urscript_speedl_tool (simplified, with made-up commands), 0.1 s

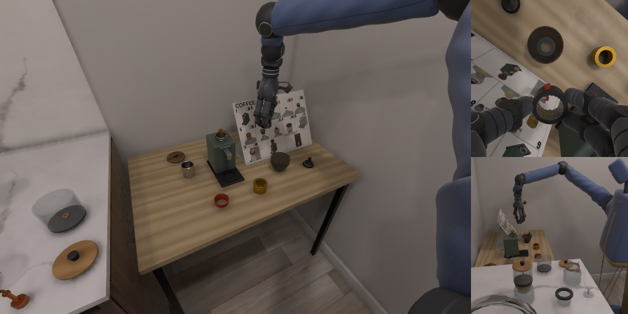R 126 389 764, 0 100 0, -52 0 -85, 35, tips 0 -30 176, 15 27 178, -15 27 178. Base. Head -17 37. Camera 635, 0 61 80, 100 0 0

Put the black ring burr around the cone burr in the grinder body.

speedl(in_tool([-0.207, 0.128, -0.037, 0.01, 0.03, -1.02]), a=5)
rq_move(222)
set_thumb([0.000, 0.000, 0.000])
set_index([0.000, 0.000, 0.000])
set_middle([0.000, 0.000, 0.000])
set_base([0.000, 0.000, 0.00])
set_head([0.00, 0.00])
